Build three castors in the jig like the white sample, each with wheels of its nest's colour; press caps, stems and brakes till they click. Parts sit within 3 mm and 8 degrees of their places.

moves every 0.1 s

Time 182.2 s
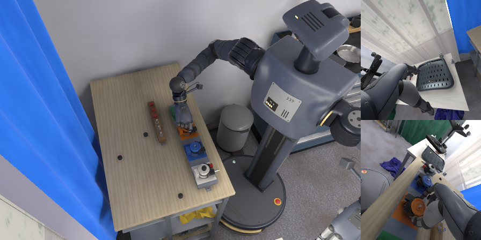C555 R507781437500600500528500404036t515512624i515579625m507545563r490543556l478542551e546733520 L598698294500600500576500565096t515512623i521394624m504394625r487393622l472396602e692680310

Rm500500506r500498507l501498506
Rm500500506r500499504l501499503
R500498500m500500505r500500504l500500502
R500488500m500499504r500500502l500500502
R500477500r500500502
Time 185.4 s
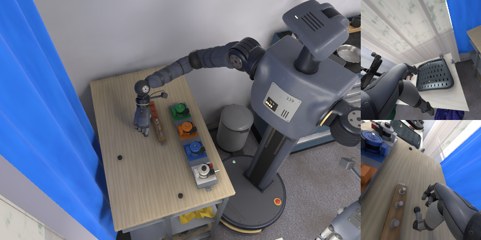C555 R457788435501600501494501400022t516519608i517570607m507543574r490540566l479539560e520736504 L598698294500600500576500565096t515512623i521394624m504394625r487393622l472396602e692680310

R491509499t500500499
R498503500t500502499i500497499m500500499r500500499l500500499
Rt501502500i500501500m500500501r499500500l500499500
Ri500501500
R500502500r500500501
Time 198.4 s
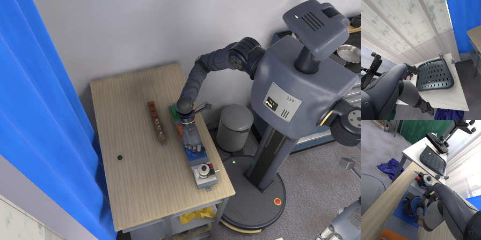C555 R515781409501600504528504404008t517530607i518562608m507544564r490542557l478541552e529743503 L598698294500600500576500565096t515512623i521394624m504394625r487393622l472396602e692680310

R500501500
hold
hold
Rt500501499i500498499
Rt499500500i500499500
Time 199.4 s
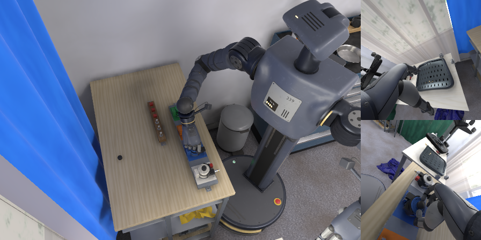C555 R515782409501600504528504404017t517524607i517569608m507544566r490541558l478541553e529743503 L598698294500600500576500565096t515512623i521394624m504394625r487393622l472396602e692680310

Rt500498499m500499507r500499506l500498505
Ri500501500m499500506
Rm499500504r500500504l500500503
R498495500l501500502
R494486500500502500500m500500502r500500502
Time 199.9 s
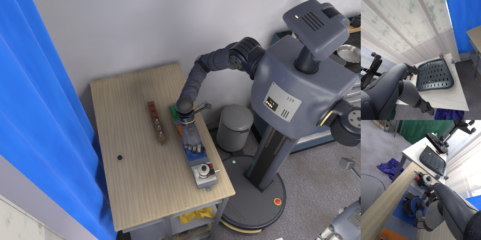C555 R514781409501600504528504404019t517523606i517571607m506543573r490540564l478540558e529743503 L598698294500600500576500565096t515512623i521394624m504394625r487393622l472396602e692680310

R484484499499505500500e494499497
R470490498499509500500l500500501e493501494
R459497497500512500500e493502492
R454502497500515501500
R451505497499516501500
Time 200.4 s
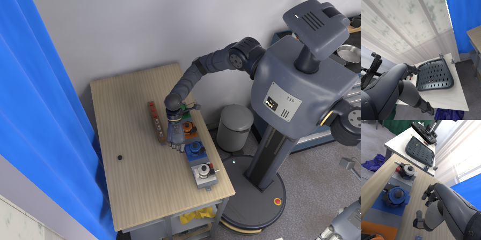C555 R495777408501600503507503400019t517523606i517571607m506543574r490540566l479539559e525743500 L598698294500600500576500565096t515512623i521394624m504394625r487393622l472396602e692680310

R449507497499516501500
R448507497499515500500
R447507497499514501500
R447508497500514501500
R447508496500514501500
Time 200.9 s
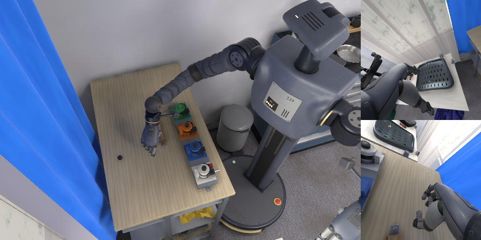C555 R467781406502600502480502402019t517523606i517571607m506543574r490540566l479539559e518744491 L598698294500600500576500565096t515512623i521394624m504394625r487393622l472396602e692680310

R448507496499514501500
R447507497499514502500
R448508497500515502500
R450508496500516501500
R454508496500516501500
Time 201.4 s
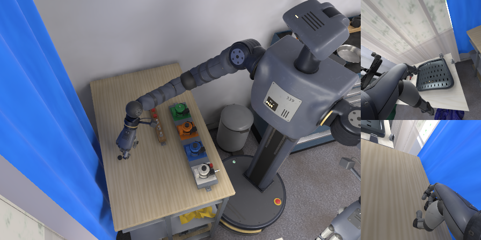C555 R439785404501600500454501411019t517523606i517571607m506543574r490540566l479539559e510744478 L598698294500600500576500565096t515512623i521394624m504394625r487393622l472396602e692680310

R459509497500513501500
R467509498500508502500
R476510499500504502500
R486509499
hold
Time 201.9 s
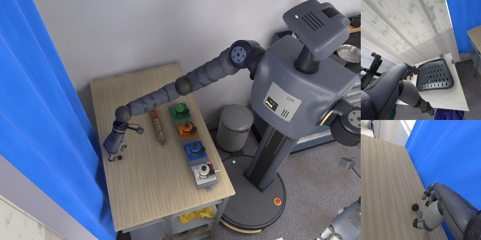C555 R426790403500600500445500417019t517523606i517571607m506543574r490540566l479539559e504741467 L598698294500600500576500565096t515512623i521394624m504394625r487393622l472396602e692680310

hold
hold
hold
R499509501
R499519501
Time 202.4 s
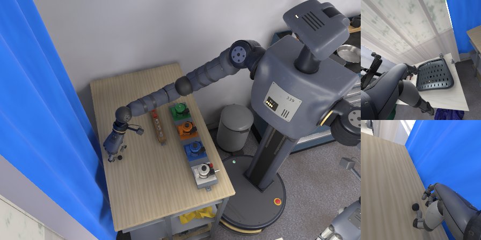C555 R426792404500600500445500417019t517523606i517571607m506543574r490540566l479539559e504742467 L599698294500600500576500565096t515512623i521394624m504394625r487393622l472396602e692680310

R500522501500500499500
R500518500
R500510500
hold
hold
Rt500504500i500496500
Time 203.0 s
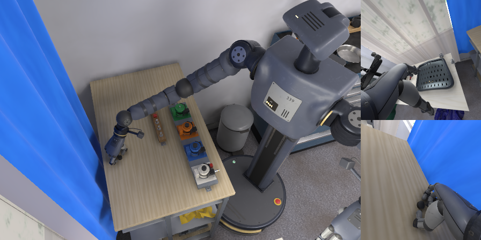C555 R426799404500600500445500417019t517523606i517571607m506543574r490540566l479539559e505743464 L598698294500600500576500565096t515512623i521394624m504394625r487393622l472396602e692680310

Rt500505500i500495500
hold
Ri501495500
Ri501495500
R500500500t501501500i501495500
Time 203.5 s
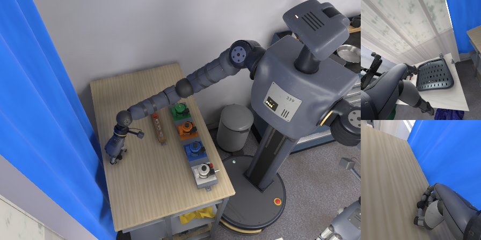C555 R426799404500600500445500417011t517528606i518565608m506543574r490540566l479539559e505743464 L598698294500600500576500565096t515512623i521394624m504394625r487393622l472396602e692680310

Rt500503500i500495500
Rt500500499i500499499m500500499
Rt500502498i500498498m500500497r500500498l500500498
Rr500500497
R501498501t501504499i501496499m500500497l501500497
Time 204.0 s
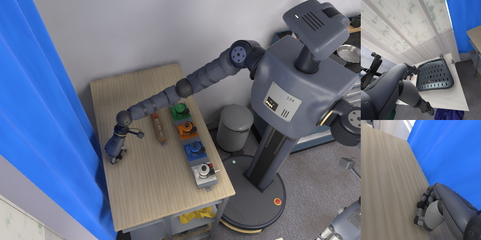C555 R426799404500600500445500417009t517529606i518562607m506543572r490540564l478539558e505743464 L598698294500600500576500565096t515512623i521394624m504394625r487393622l472396602e692680310

R504490503500499500500m500500497r500500497
R508481508500497500500m500500497r500500497l501501498
R518478517499493500500m500500497l500500498
R528482525500490500500t499502499m500500497r499500497l500500498
R536486531500486500500e518502542
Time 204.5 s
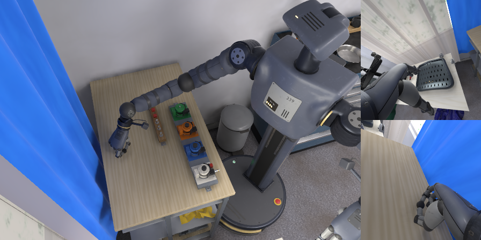C555 R431791409500600500451500413008t518530606i518562608m506544568r491540561l479540555e508743476 L598698294500600500576500565096t515512623i521394624m504394625r487393622l472396602e692680310

R539488534500484499500m500500497r500501498l500501498
R541489536500484499500
R542489536500485499500
R543490536500485499500m500501499r499501499l500501499
R543490537500486499500
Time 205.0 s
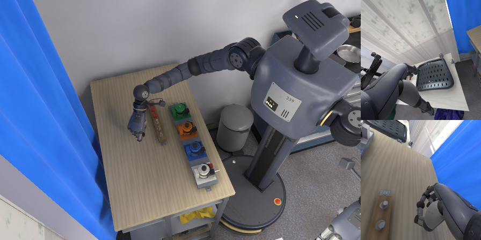C555 R455785429500600500479500402008t517530606i518562608m506544564r490541558l479541552e520739500 L598698294500600500576500565096t515512623i521394624m504394625r487393622l472396602e692680310

R542490537500486499500
R542490537500486499500e531488533
R542490537500486499500e534490528
R542490537500486499500
R542490537500485500500
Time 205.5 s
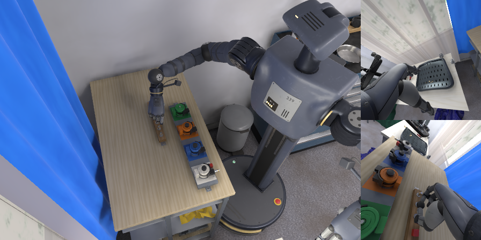C555 R477779448499600500504500400008t517530606i518562608m506544564r490542557l478541552e537733517 L598698294500600500576500565096t515512623i521394624m504394625r487393622l472396602e692680310

R541492536500484499500
R537494533500485499500
R532496529500487499500
R524500522501492499500
R517504515
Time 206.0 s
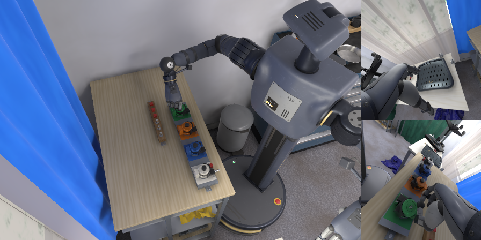C555 R496776464499600500527500404008t517530606i518562608m506544564r490542557l478541552e554728525 L599698294500600500576500565096t515512623i521394624m504394625r487393622l472396602e692680310

R509504508
R503502503500500500500
hold
hold
hold
hold
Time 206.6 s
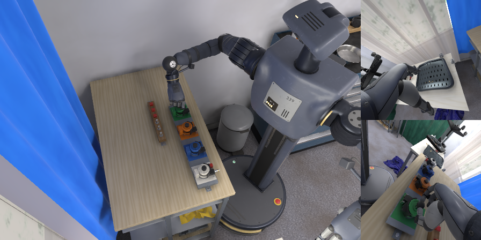C555 R498777466500600500528500404008t517530606i518562608m506544564r490542557l478541552e557728525 L598698294500600500576500565096t515512623i521394624m504394625r487393622l472396602e692680310

R500505500
R499509501501500499500
R499511501
R499509500
hold
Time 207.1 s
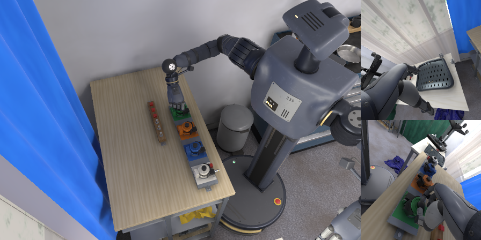C555 R498781466501600501528501404008t517530606i518563608m506544564r490542557l478541552e556729524 L598698294500600500576500565096t515512623i521394624m504394625r487393622l472396602e692680310

R500501500
R500500500
hold
Rt500501499i500496498
Rt500501500i500499500
Rt500499500i500501500
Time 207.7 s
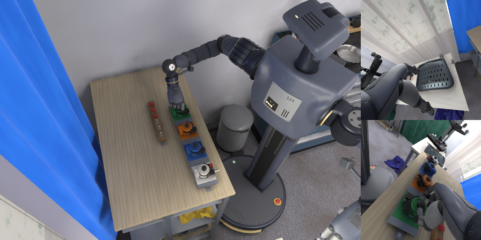C555 R498782466501600501528501404009t517530607i518563608m506544564r490542557l478541552e556729524 L598698294500600500576500565096t515512623i521394624m504394625r487393622l472396602e692680310

Rt500498500i500502500
Rt500496500i500503500
Rt500495500i500504500
Rt500497500i500504500m500500501r500500501l500500501
Rm500499505r500500503l500500503
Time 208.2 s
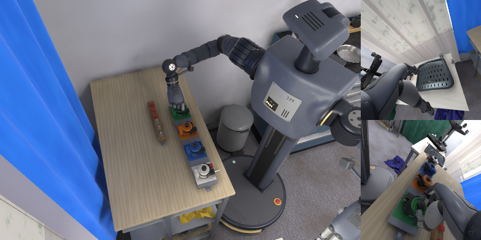C555 R498781466501600501528501404016t517525607i518568608m506544565r490542558l478541553e556729524 L598698294500600500576500565096t515512623i521394624m504394625r487393622l472396602e692680310

R500499500m500500506r500499504l500500503
R500492500i499500500m500500506l501498505
R500485501499500500500i499500499m500500505r500500502
R500485501495500499500m500499504r500500502l500500502
R500489501492500498500r500500502l500500502
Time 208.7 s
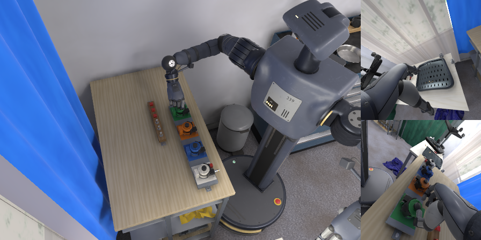C555 R498776466501600496528496404016t517525607i517569607m506543573r490541563l478540558e556728525 L598698294500600500576500565096t515512623i521394624m504394625r487393622l472396602e692680310

R499491502490500497500r500500502
R499491502490500497500r500500502l501499502
R499492502492500498500r500500502
R500494501495499499500
R500497501497500499500r500499501
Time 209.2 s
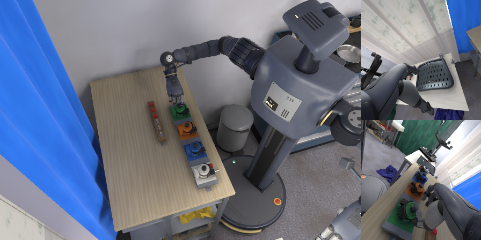C555 R498772467505598482528482406016t517525607i517569607m506543574r490541565l479539560e558730524 L598698294500600500576500565096t515512623i521394624m504394625r487393622l472396602e692680310

hold
R500500500
hold
Ri500500501
Rt513507503i499508505m500501506r500500501
Rt536524500i500531510m499510531r500500517l500499504
Rt547543489i504556501m497552551r497527549l496508529
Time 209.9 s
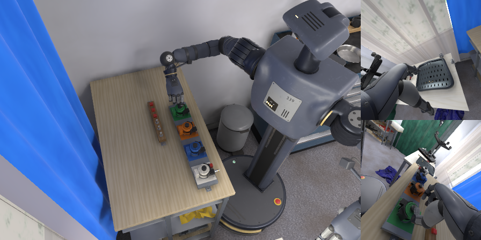C555 R498772467505598482527481406014t532532610i516580614m506543584r490539570l479539561e558730524 L598698294500600500576500565096t515512623i521394624m504394625r487393622l472396602e692680310

Rt536556474i507558488m498596530r493579546l488542544
Rt506557466i508539484m499595499r493598516l479576524
Rt491540474i507516490r496574487l484574497
Rt489520485i504507494m501518487l493538487
Rt495503499i498493507m500500499r500509492l500509493
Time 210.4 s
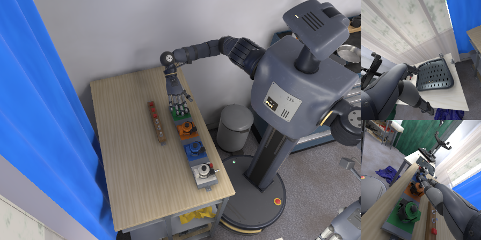C555 R498772467505598482527481406026t560602574i526639602m504648608r483638604l459617591e558730524 L598698294500600500576500565096t515512623i521394624m504394625r487393622l472396602e692680310

Rt497485511i491464523m499457518r501481512l500495503
Rt490470515i490430527m500411503r504433514l506462513
Rt477459509i495426516m502406467r506406482l515429494
Rt468458497i500444501m503441454r506427454l517432467
Rt476471493r503468451l506461460
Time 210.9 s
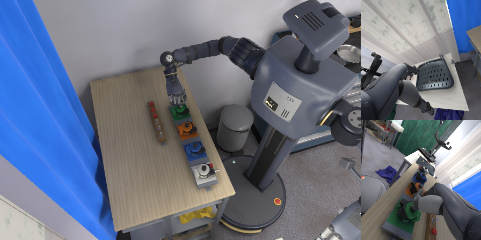C555 R498772467505598482527481406000t537563587i517559627m505546589r489546592l472547588e558730524 L598698294500600500576500565096t515512623i521394624m504394625r487393622l472396602e692680310

Rt486483494l505491473
Rt493495496i500498499m500499494l503500490
R500501500t496498498m500500495
R500507500500499500500l501501498
R500514500t499499500
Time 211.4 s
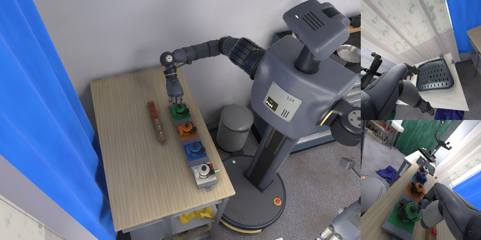C555 R498773467505598482528481406000t522544581i517547624m506544575r490541567l477538560e558731523 L598698294500600500576500565096t515512623i521394624m504394625r487393622l472396602e692680310

R500517502t499500500
R499516503i500502501
R499520504
R498525505
R498526506
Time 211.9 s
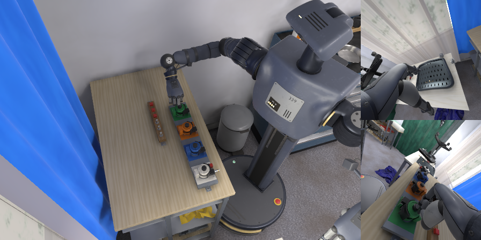C555 R498776466504598480529480406000t522544581i518546624m506544575r490541567l478539560e557732523 L600698293499600500576500565096t515512623i521394624m504394625r487393622l472396602e692679310

R495503502500500499500
Ri499503501
R495504500
hold
R500505500
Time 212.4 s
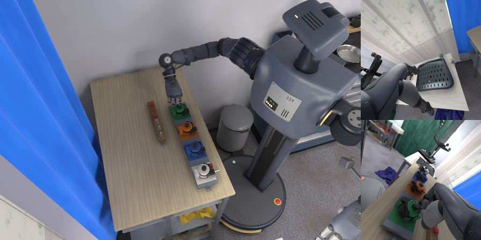C555 R497775467506598479528479407000t521544581i517549625m506544575r490541567l478539560e557732523 L599698294500600500576500565096t515512623i521394624m504394625r487393622l472396602e692680310

hold
R498504501i499500500
R498502502i500501500
hold
R500501500i499500500
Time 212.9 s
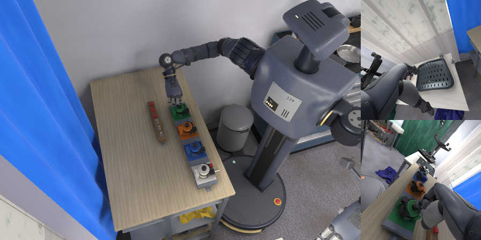C555 R496775467506598480529479406000t521544581i517547624m506544575r490541567l478539560e557732523 L599698294500600500576500565096t515512623i521394624m504394625r487393622l472396602e692680310

Ri500501500
Ri499502501
R499501501
Ri500499500
R499494501i500499500
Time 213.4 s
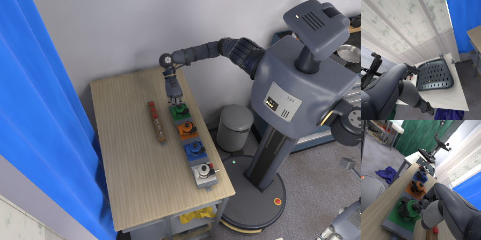C555 R497775467505598480529479406000t521544581i517549625m506544575r490541567l478539560e557732523 L599698294500600500576500565096t515512623i521394624m504394625r487393622l472396602e692680310

R500485500
R500480500
R500481500
R500487500
R500494500
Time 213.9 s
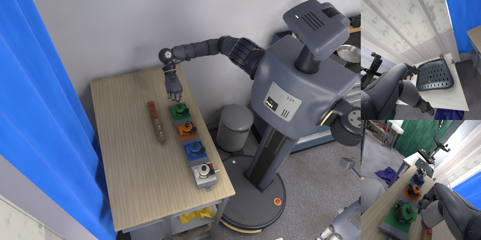C555 R496767467505598480528479406000t521544581i517547624m506544575r490541567l478539560e557730524 L599698294500600500576500565096t515512623i521394624m504394625r487393622l472396602e692680310

hold
hold
R504502490
R507504479
R510505469e500504497
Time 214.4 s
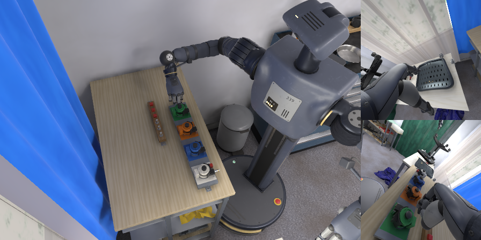C555 R498768461505598480528479406000t521544581i517547624m506544575r490541567l478539560e557731523 L598698294500600500576500565096t515512623i521394624m504394625r487393622l472396602e692680310

R512506464
R513507461501501500500
R513507461
R512506465
R510507471500500500500
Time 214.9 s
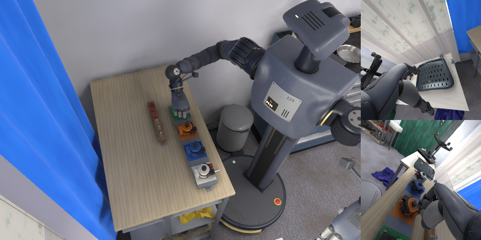C555 R504771443505598481528481406000t521544581i517547624m506544575r490541567l478539560e554734520 L598698294500600500576500565096t515512623i521394624m504394625r487393622l472396602e692679310

R506511482
R503515492
R501517499
R500516502
R499520505
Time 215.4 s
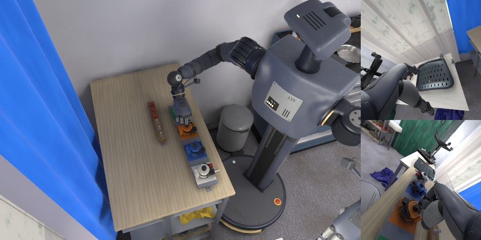C555 R506776438505598480528479406000t521544581i517548624m506544575r490541567l478539560e554737518 L599698294500600500576500565096t515512623i521394624m504394625r487393622l472396602e692679310

R497525506i500502501
R497525506
R497524505i500502501
R497515504
R498505501i500501500
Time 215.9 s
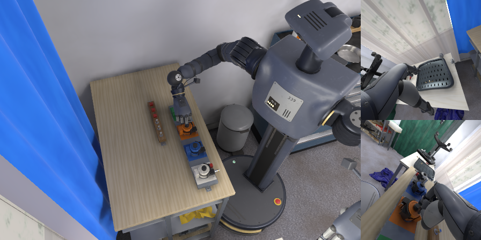C555 R506776438505598480528479406000t521544581i517549625m506544575r490541567l478539560e554737518 L599698294500600500576500565096t515512623i521394624m504394625r487393622l472396602e693679310

R501495491
R505487481
R509486470
R512493464i499502501
R513498461
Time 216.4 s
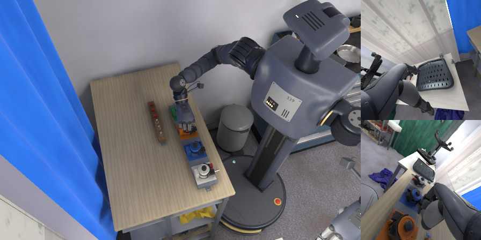C555 R510772424505598482528481406000t521544581i517547624m506544575r490541567l478539560e548739516 L599698294500600500576500565096t515512623i521394624m504394625r487393622l472396602e692680310

R512500462
R510501465
R508503471
R506508481
R503513491
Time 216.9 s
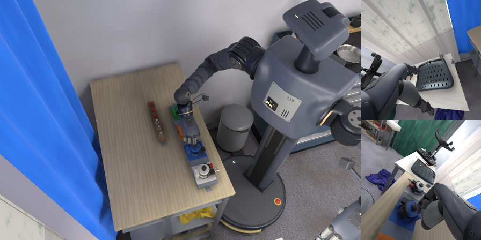C555 R514773410505598482528481406000t521544581i517548625m506544575r490541567l478539560e541745507 L598698294500600500576500565096t515512623i521394624m504394625r487393622l472396602e692679310

R501516499
R500516503i500499500
R499521505
R498525506
R498526506i500501501
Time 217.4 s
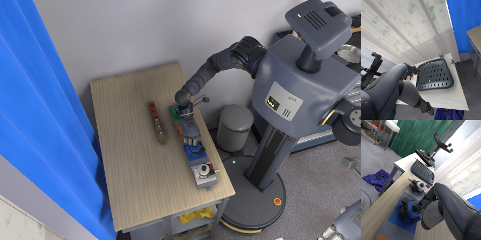C555 R515776409505597478528478407000t521544581i517548624m506544575r490541567l478539560e543745507 L600698294500600500576500565096t515512623i521394624m504394625r487393622l472396602e692679310

R498524505
R498514503e504504498
R499504502
R500495499
R500488498i501496499
